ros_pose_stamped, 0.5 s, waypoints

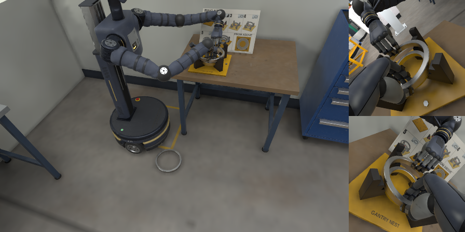R 596 90 812, 1 13 -99, 8 99 13, 9, tips 13 34 125, 19 57 126, 4 58 126, -13 64 121, -27 53 109. L 609 264 811, -2 -14 -99, 9 99 -14, 9, tips 15 -36 124, 22 -59 126, 4 -60 125, -13 -65 121, -28 -57 109. Base. Camera 729 -1212 1624, -22 66 -72, 97 23 -8
right_pose: {position: {x: 0.5955, y: 0.0902, z: 0.8122}, orientation: {x: 0.042, y: 0.997, z: 0.067, w: 0.002}}
right_gripper: {position: 0.0089}
right_thumb: {thumb_x: 0.0133, thumb_y: 0.0336, thumb_z: 0.1246}
right_index: {index_x: 0.0189, index_y: 0.0568, index_z: 0.1257}
right_middle: {middle_x: 0.0035, middle_y: 0.0581, middle_z: 0.1255}
right_ring: {ring_x: -0.0127, ring_y: 0.0635, ring_z: 0.1208}
right_little: {little_x: -0.0272, little_y: 0.0535, little_z: 0.1091}
left_pose: {position: {x: 0.6095, y: 0.2643, z: 0.8113}, orientation: {x: -0.043, y: -0.997, z: 0.071, w: 0.007}}
left_gripper: {position: 0.0086}
left_thumb: {thumb_x: 0.0150, thumb_y: -0.0357, thumb_z: 0.1240}
left_index: {index_x: 0.0222, index_y: -0.0589, index_z: 0.1256}
left_middle: {middle_x: 0.0039, middle_y: -0.0597, middle_z: 0.1255}
left_ring: {ring_x: -0.0129, ring_y: -0.0649, ring_z: 0.1206}
left_little: {little_x: -0.0276, little_y: -0.0569, little_z: 0.1094}
base: {forward: 0.0000, left: 0.0000, turn_left: 0.000}

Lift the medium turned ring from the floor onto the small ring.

right_pose: {position: {x: 0.5943, y: 0.0902, z: 0.8035}, orientation: {x: 0.044, y: 0.997, z: 0.068, w: 0.003}}
right_gripper: {position: 0.0000}
right_thumb: {thumb_x: 0.0217, thumb_y: 0.0703, thumb_z: 0.1067}
right_index: {index_x: 0.0197, index_y: 0.0368, index_z: 0.1168}
right_middle: {middle_x: 0.0048, middle_y: 0.0479, middle_z: 0.1206}
right_ring: {ring_x: -0.0121, ring_y: 0.0597, ring_z: 0.1199}
left_pose: {position: {x: 0.6077, y: 0.2642, z: 0.8026}, orientation: {x: -0.043, y: -0.997, z: 0.071, w: 0.006}}
left_gripper: {position: 0.0000}
left_thumb: {thumb_x: 0.0195, thumb_y: -0.0673, thumb_z: 0.1089}
left_index: {index_x: 0.0204, index_y: -0.0407, index_z: 0.1173}
left_middle: {middle_x: 0.0041, middle_y: -0.0497, middle_z: 0.1205}
left_ring: {ring_x: -0.0132, ring_y: -0.0607, ring_z: 0.1197}
left_little: {little_x: -0.0276, little_y: -0.0568, little_z: 0.1094}
base: {forward: 0.0003, left: 0.0000, turn_left: 0.000}
